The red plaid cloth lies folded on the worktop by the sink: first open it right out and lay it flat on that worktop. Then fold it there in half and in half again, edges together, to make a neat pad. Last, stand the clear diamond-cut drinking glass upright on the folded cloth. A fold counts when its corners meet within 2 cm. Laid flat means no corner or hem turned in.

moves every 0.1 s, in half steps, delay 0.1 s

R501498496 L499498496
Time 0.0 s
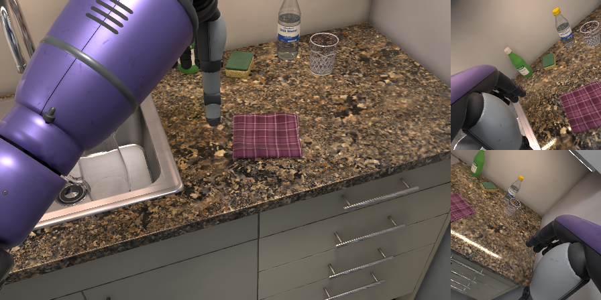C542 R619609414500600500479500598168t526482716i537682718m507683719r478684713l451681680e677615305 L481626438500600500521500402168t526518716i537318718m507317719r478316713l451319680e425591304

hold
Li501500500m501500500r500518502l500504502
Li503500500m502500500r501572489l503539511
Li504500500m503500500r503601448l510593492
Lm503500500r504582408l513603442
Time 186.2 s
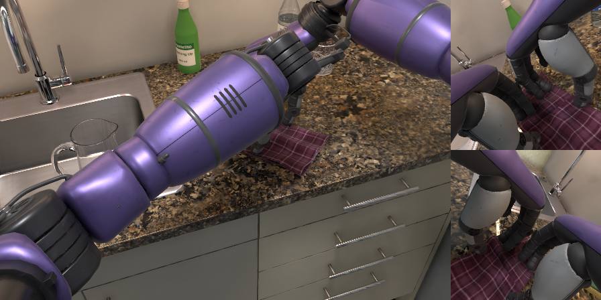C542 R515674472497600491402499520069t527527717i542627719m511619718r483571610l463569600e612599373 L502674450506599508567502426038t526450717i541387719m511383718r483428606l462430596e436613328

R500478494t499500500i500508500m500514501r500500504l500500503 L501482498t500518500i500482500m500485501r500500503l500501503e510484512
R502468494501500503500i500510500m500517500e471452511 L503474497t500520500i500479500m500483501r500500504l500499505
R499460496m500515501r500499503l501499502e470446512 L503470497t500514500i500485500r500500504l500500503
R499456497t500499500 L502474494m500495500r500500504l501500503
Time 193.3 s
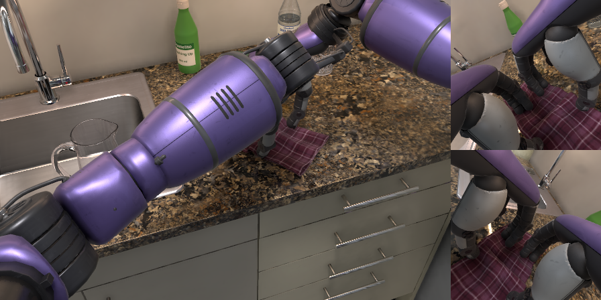C542 R519674472495599490406499533087t527529717i541639719m511646719r483570608l463570598e623606371 L504674450507599508565502424070t527463717i541370719m511363719r483430608l463430598e435613328

Rm500497501r500501496l500501496 Lr499499496l500499496
Ri501499500r499502498l500500499 Li501501500r499498498l500499499
Rr499502502l500499502 Lm500501500r499498501l500500502
Ri500499500m500499500r500501504l501499504 Lt499502500i500501500r500499504l501501504
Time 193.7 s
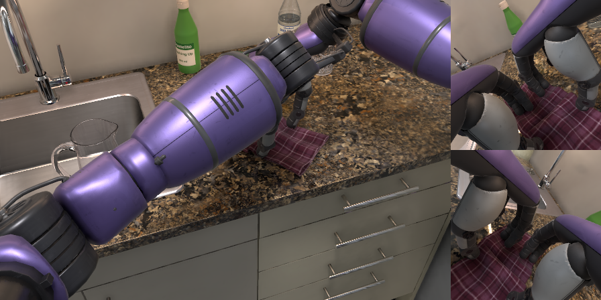C542 R518674472495599491406498533084t527529717i541636719m511643719r483571603l462571593e623606371 L504674450507599508565502424068t527463717i541372719m511366719r483429603l462429593e435613328

Rr500499505l501499504 Lr500500505l501502504
Rr500499505l501499504 Lr500501505l501502504
Rt499499500r500499504l501499503 Ll501501503
Rr500500503l501499503 Lr500501503l501500502
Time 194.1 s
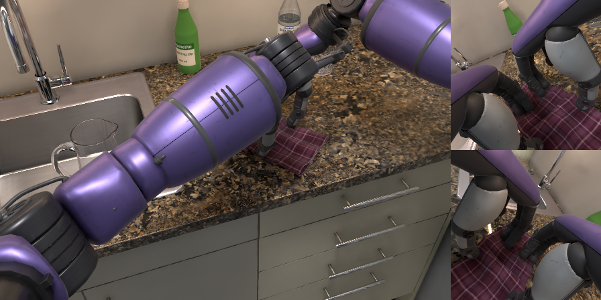C542 R518674472495599491406498533083t527529717i541635719m511642719r483571609l462570598e623607371 L504674450507599508565502424068t526463717i541373719m511366719r483429609l463431599e435613328

Rr500500502 Ll500500502
Rr500500502 Lt500502500r500500502
R503498497l500500501 L499500496
Lr500500501l501500501
R501496496r500500501 L501498498r500500501e512490509
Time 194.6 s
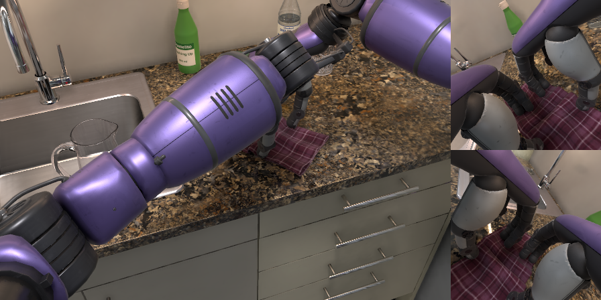C542 R519674472495599490406498533084t526529717i541635719m511642719r483571613l462568602e623607371 L503674450507599508565502424069t526465717i541373719m511366719r483429613l462431602e435613328

R501490496l501500501 L501492498
R501484496 L501484498
R501470496 L501472496t500506501i500493501m500499501r500500502l500501502
R501462496t500490500i500510500m500503500r500499502l500500502 L501462496t500510501i500488501m500495501
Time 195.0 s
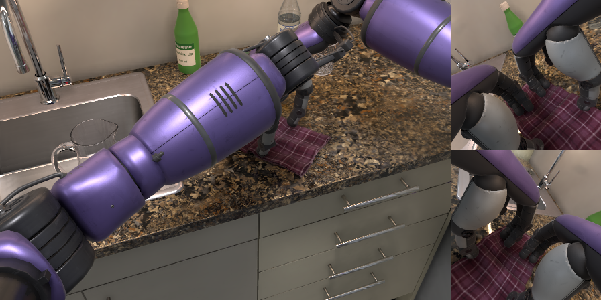C542 R519672472495599490406498533084t526528717i541635719m511642719r483571614l463568603e623606371 L503672450507599509565502424070t526465717i541372719m511366719r483429613l463431602e435612328

R501470498t500488500i500512500m500505500 L501472498i500490500
hold
R501498498500500500500 L501502498
Rm500501500 Lm500499500
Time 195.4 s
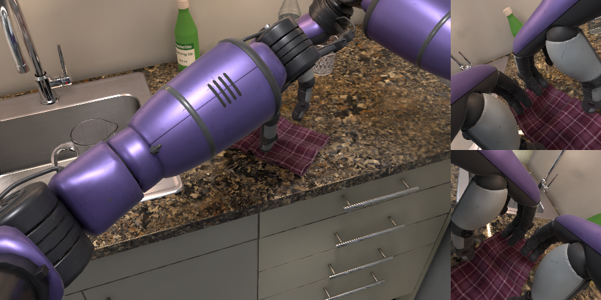C542 R519668472495599491406498533103t526517717i541647719m511646719r483570615l462568605e624605372 L503668450507599509565502424087t526475718i541361720m511362720r483429615l463432604e434610329

hold
hold
hold
Rt500510500i500492500m500492500 L503500497t500491500i500508500m500509500
